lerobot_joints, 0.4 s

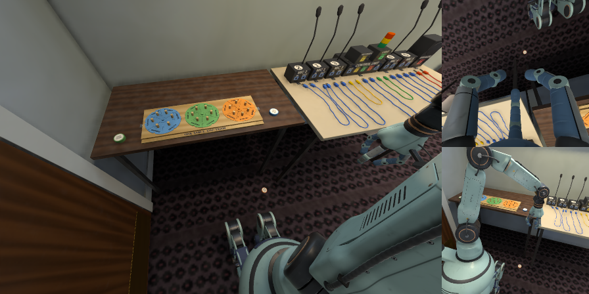R joints 62 5 112 13 58 -108, 200 -350 922, 0 0 -100, 77 64 0, 38, tips 0 -27 147, 24 14 147, -23 14 147. Torso joints 121. Base. Head -12 56. Camera 59 195 1358, 55 -12 -83, -21 -98 0
{"j1.pos": 62.0, "j2.pos": 4.7, "j3.pos": 111.6, "j4.pos": 12.6, "j5.pos": 58.3, "j6.pos": -108.1, "grip.pos": 27, "thumb_x.pos": 0.0, "thumb_y.pos": -26.9, "thumb_z.pos": 146.9, "index_x.pos": 23.8, "index_y.pos": 13.7, "index_z.pos": 147.0, "middle_x.pos": -23.3, "middle_y.pos": 13.5, "middle_z.pos": 146.9, "t1.pos": 121.1, "forward.pos": 0.0, "left.pos": 0.0, "turn_left.pos": 0.0, "pan.pos": -12.0, "tilt.pos": 56.0}

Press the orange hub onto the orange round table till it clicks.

{"j1.pos": 63.2, "j2.pos": 4.1, "j3.pos": 112.2, "j4.pos": 13.7, "j5.pos": 58.3, "j6.pos": -109.9, "grip.pos": 27, "thumb_x.pos": 0.0, "thumb_y.pos": -26.9, "thumb_z.pos": 146.9, "index_x.pos": 23.9, "index_y.pos": 13.7, "index_z.pos": 146.9, "middle_x.pos": -22.9, "middle_y.pos": 13.7, "middle_z.pos": 147.0, "t1.pos": 83.9, "forward.pos": 0.1, "left.pos": 0.0, "turn_left.pos": 0.0, "pan.pos": -12.0, "tilt.pos": 56.0}
